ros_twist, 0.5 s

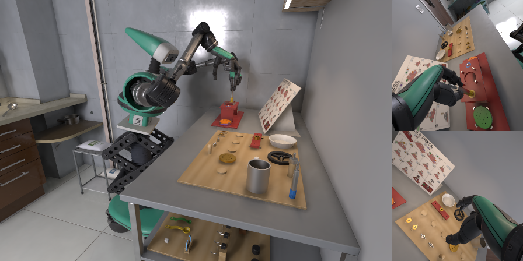R 472 -238 329, 5 0 -100, 100 0 5, 79, tips 15 0 124, 24 93 126, 7 94 125, -10 40 66, -21 39 60. L 558 234 196, 0 0 -100, -9 100 0, 7, tips 15 -36 123, 24 -58 124, 5 -57 124, -10 -42 56, -22 -42 51. Base. Camera 387 -1265 447, -5 94 -35, 100 5 0

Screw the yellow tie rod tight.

right_twist: {linear: {x: 0.000, y: 0.000, z: 0.000}, angular: {x: 0.00, y: 0.00, z: 0.00}}
right_gripper: {position: 0.079}
right_thumb: {thumb_x: 0.000, thumb_y: 0.000, thumb_z: 0.000}
right_index: {index_x: 0.000, index_y: 0.000, index_z: 0.000}
right_middle: {middle_x: 0.000, middle_y: 0.000, middle_z: 0.000}
right_ring: {ring_x: 0.000, ring_y: 0.000, ring_z: 0.000}
right_little: {little_x: 0.000, little_y: 0.000, little_z: 0.000}
left_twist: {linear: {x: 0.000, y: 0.000, z: 0.000}, angular: {x: -0.01, y: -0.01, z: -0.07}}
left_gripper: {position: 0.000}
left_thumb: {thumb_x: 0.000, thumb_y: 0.022, thumb_z: 0.010}
left_index: {index_x: 0.002, index_y: -0.010, index_z: 0.005}
left_middle: {middle_x: 0.000, middle_y: -0.009, middle_z: 0.005}
left_ring: {ring_x: 0.000, ring_y: 0.000, ring_z: 0.000}
left_little: {little_x: 0.000, little_y: 0.000, little_z: 0.000}
cmd_vel: {linear: {x: 0.000, y: 0.000}, angular: {z: 0.000}}
